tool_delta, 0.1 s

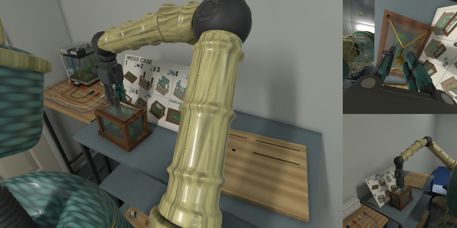R -251 469 771, 0 100 0, 60 0 80, 30. Camera 660, -3 59 81, 100 5 0

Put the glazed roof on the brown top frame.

R500500501500500500518
